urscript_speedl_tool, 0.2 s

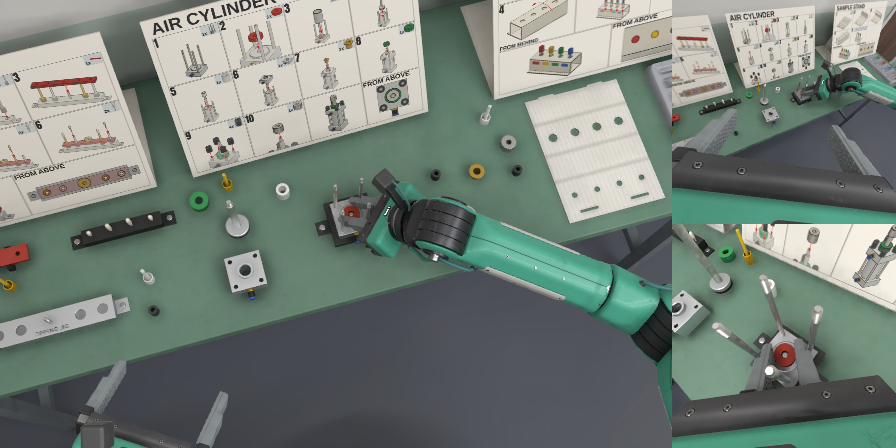R 21 1322 433, -62 70 35, 48 0 87, 27. L -190 970 110, 24 57 79, 96 1 -29, 110. Camera 1373, 0 95 30, 100 0 0

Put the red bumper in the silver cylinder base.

speedl(in_tool([0.001, 0.003, 0.001, 0.00, -0.01, 0.00]), a=5) # right
rq_move(159) # right
speedl(in_tool([0.000, 0.000, 0.000, 0.00, 0.00, 0.00]), a=5) # left
rq_move(0) # left
